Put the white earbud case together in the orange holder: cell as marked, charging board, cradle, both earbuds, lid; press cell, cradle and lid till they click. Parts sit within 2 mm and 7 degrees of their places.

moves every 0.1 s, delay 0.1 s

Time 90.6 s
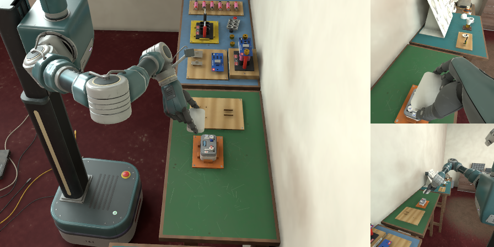C548 R503720461556583498495501400055t516500625i515597626m507543565r490541558l479540553e451656417

R499499501m500501498r500501498l500501498
hold
R499501501
R499508502499500499500t502530499m500501499r500501499l500501499
R499517502
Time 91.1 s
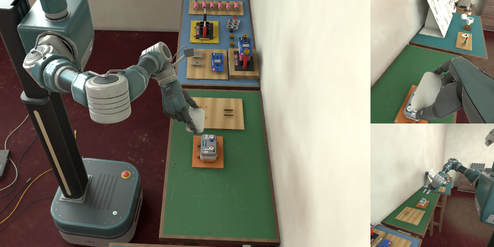C548 R503722461556583498495501400056t517500625i515597626m507545563r490542556l478542551e451656417

R499527502499499498500
R499535501498499498500
R498534501498499498500
R498528502499499498500
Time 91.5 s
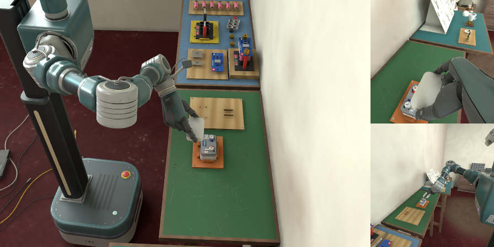C548 R503735461558581497496499400056t517500625i515597626m507545563r490543556l478542551e456664419

R498520502
R499514501
R499507501
hold
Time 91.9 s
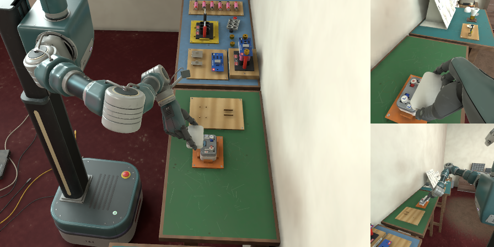C548 R503741461559581497496499400056t517500625i515597626m507545563r490543556l478542551e458668420

hold
R507501501
R514503500499499500500
R519505500
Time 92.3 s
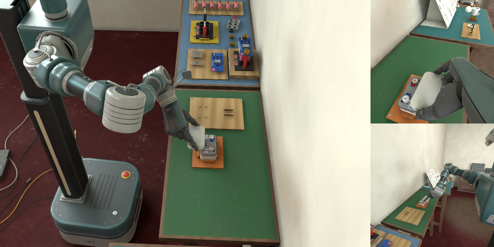C548 R507742461559581497497498400056t517500625i515597626m507545563r490543556l478542551e458669421

R519506500
R517506500499500501500
R513506500
R507506501e504501505
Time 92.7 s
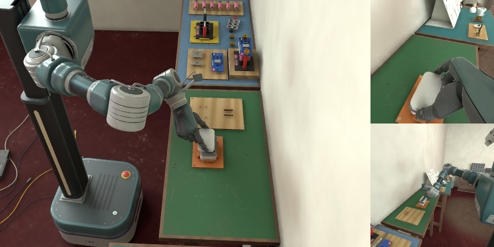C548 R514745461558581496497497400056t517500625i515597626m507545563r490543556l478542551e461670423

R502506501
R500505501
R499505501t500523500i501479502
R499503501t500508501i500493501
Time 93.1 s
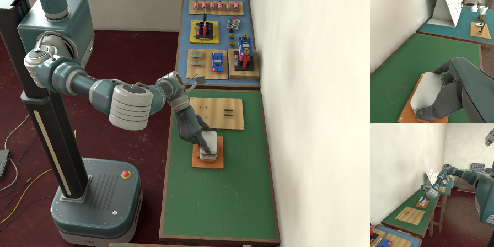C548 R514747461558581496497497400056t517500625i515597626m507545563r490543556l478542551e461671424

Rt500499500i500501500
Rt500499500
Rt500498500i500501500
Rt500498500i500501500
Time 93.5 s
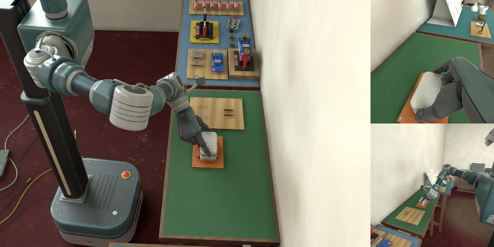C548 R514748461558581496497497400062t517496625i515601625m507545563r490543556l478542551e462671424

Rt500494499i500504499m500499502r500499502l500499501
Rt499493499i500505499m500499505r500497503
Rt498494499m500498507r500498506l500499504
Rt498497499m500499507r500499504l501498505
Rt499498499m500500505r500500503l501499506
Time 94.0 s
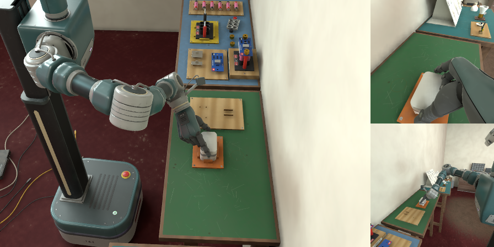C548 R514748461558581496497497400069t516489623i515604624m507543571r490540561l478539555e462671424

Rm500500504r500500502
Rr500500502l501499502
Rr500500502l500500502
Rr500500502
Rr500500502l500500501
hold
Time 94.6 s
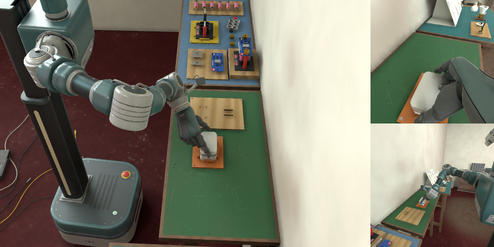C548 R514748461558581496497497400070t516488623i515604624m507543574r490540565l479539560e462671424

hold
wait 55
R500493501
R500488501
R499487500
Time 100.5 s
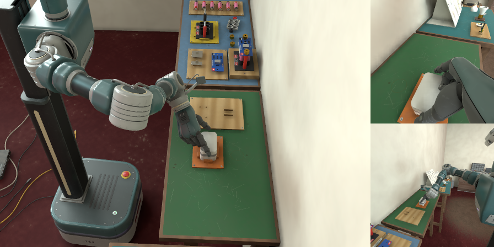C548 R515745461558581496497497400070t516488623i515604624m507543574r490540565l479539560e461670424

R499491500
hold
R500498501
Rt499508502i500497501
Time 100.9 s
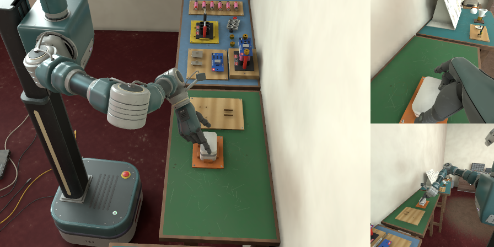C548 R515743460558581496497497400070t516488623i515604624m507543574r490540565l479539560e460668423

Rt499514502i500492501
Rt500516501i500488501
Rt500512500i500489500
Rt500510500i500490500
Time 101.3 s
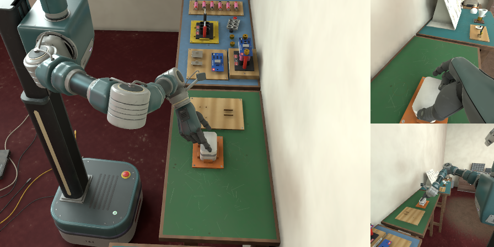C548 R515743460558581496497497400045t515506625i515590626m507543574r490540565l479539560e460668423

Rt500506500i500490500
Rt500506500i500496500
Ri500497500
Rt500504500i500496500
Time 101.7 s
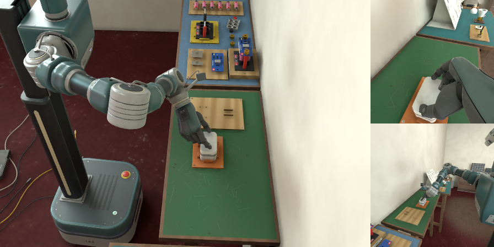C548 R515743460558581496497497400036t515512625i515583626m507543574r490540565l479539560e460668423

Rt501519497i502480497m500500498r500501498l500500498
Rt500502500i500497500m500501500r500500501l501500500
Rt500495500i500505500
Ri499510501l500500501
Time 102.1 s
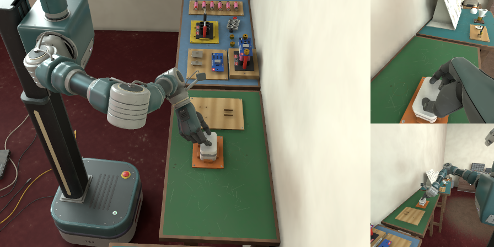C548 R515743460558581496497497400027t515518624i515576625m507544574r491540566l479539559e460668423

hold
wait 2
R499500501
R499502501
R499505501
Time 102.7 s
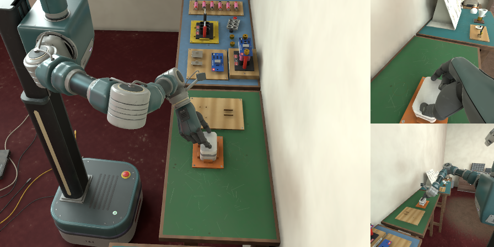C548 R515743460558581496497497400034t515513624i515580626m507544574r490540566l479539560e460668423

R500507501
R501509501
R502511501
R503514500t497499501
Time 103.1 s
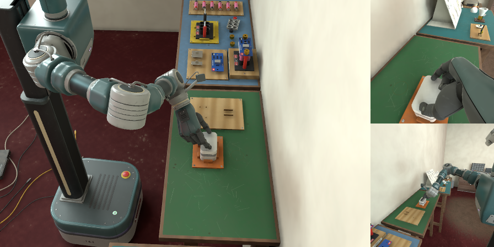C548 R515744461559581496497497400033t518514624i515581626m507544574r490540566l479539560e461670424

R504515500
R504517500t494499501i499498500
Rt492498500
Rt490498500
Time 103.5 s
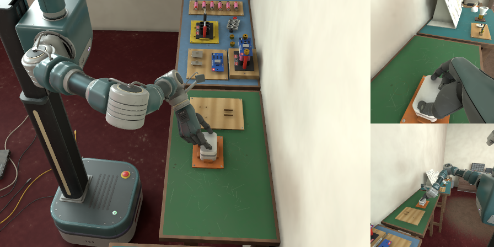C548 R515745461560580496497497400033t521515625i516581625m507544574r490540566l479539560e461670424

Rt489498500
Rt488498500i498498500
R502517500t487497500
Rt486497499
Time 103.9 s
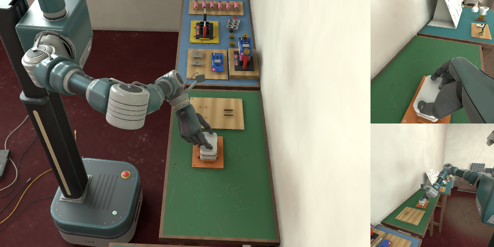C548 R515745461560580496497497400033t520515625i516581625m507544574r490540566l479539560e461670424

Rt485497499i498498500
Rt485497499
Rt484497499i498498500
Rt483497499
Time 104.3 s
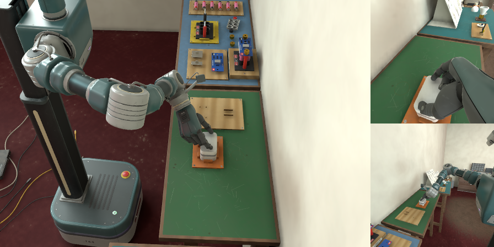C548 R516745461561579496497498400033t519514624i515580625m507544574r490540566l479539560e461670424

Rt483497499i498498500
R501515500t482494499i498501500
R500507500t482493498
R499497500t481493498i498502500
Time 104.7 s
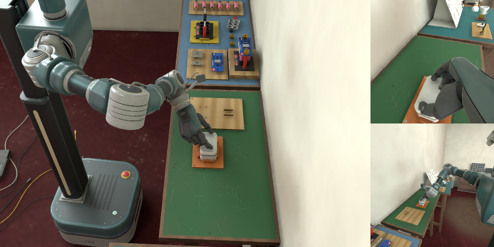C548 R516744461560580497497498400033t518514624i515580625m507544574r490540566l479539560e461670423

R495481501t482493498i499503500
R489466503t486493498i501503500
R482459504t504493500i502508500
R477462503t513497502e486477491
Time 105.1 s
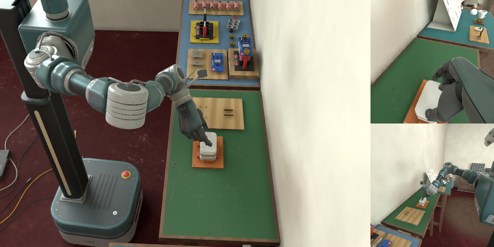C548 R513735461558581496497497400043t500506622i514583625m507544574r490540566l479539560e457663421

R477468502t513499502
R481474503t508501501i500501500
R486482503
R491489502
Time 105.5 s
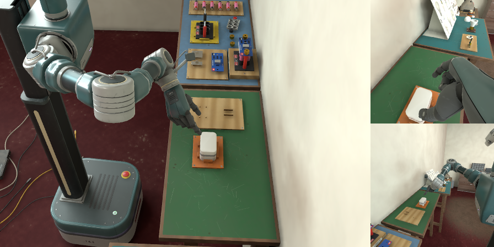C548 R504721461558581496498497400048t514504624i515589625m507544574r490540566l479539560e452656418

R495495501
hold
hold
hold
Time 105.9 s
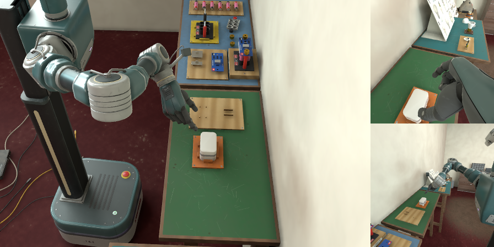C548 R503720461558581496498497400048t515504624i515589625m507544574r490540566l479539560e452656418

hold
hold
hold
hold
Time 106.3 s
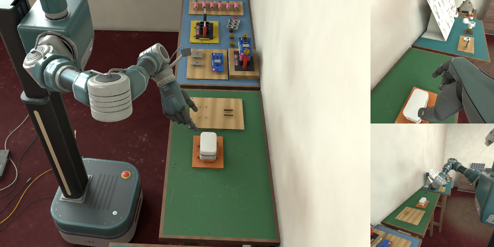C548 R503720461558581496497497400048t515504624i515589625m507544574r490540566l479539560e452656418

hold
hold
hold
hold
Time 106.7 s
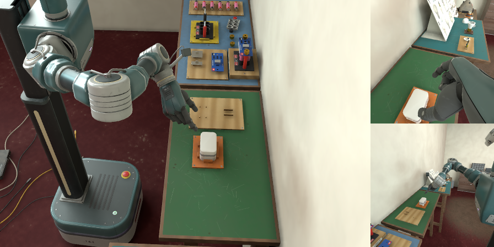C548 R503720461558581496497497400048t515504624i515589625m507544574r490540566l479539560e452656418

done
